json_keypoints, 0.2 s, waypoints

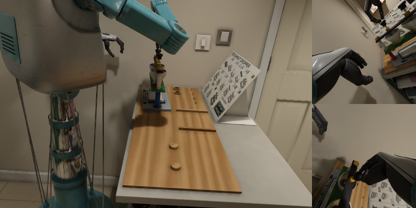R 508 -72 290, 0 0 -100, 87 50 0, 5, tips 15 38 124, 22 59 126, 4 58 126. L 438 181 213, 38 -18 -91, -82 39 -42, 39, tips 15 -20 125, 21 -73 126, 4 -74 125. Base. Camera -442 -932 532, 68 61 -41, 69 -72 7
{"right": {"points": [507.8, -71.7, 410.5, 496.5, -78.1, 290.5, 518.5, -65.6, 290.4], "thumb": [15.4, 37.9, 123.8], "index": [21.6, 58.8, 126.4], "middle": [3.8, 57.6, 125.7]}, "left": {"points": [392.4, 201.9, 321.8, 414.0, 192.2, 200.5, 462.2, 169.5, 225.2], "thumb": [15.3, -20.0, 124.6], "index": [20.8, -73.5, 125.6], "middle": [4.2, -73.8, 125.1]}, "base": [0.0, 0.0, 0.000]}

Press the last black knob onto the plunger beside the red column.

{"right": {"points": [507.9, -71.8, 410.9, 497.1, -78.0, 291.0, 518.1, -66.0, 290.9], "thumb": [15.4, 35.8, 124.8], "index": [21.0, 57.2, 126.2], "middle": [3.8, 58.3, 125.5]}, "left": {"points": [392.5, 201.9, 321.5, 414.0, 192.3, 200.2, 462.5, 169.4, 225.0], "thumb": [15.4, -20.0, 124.7], "index": [20.8, -73.8, 124.8], "middle": [4.2, -74.3, 125.1]}}
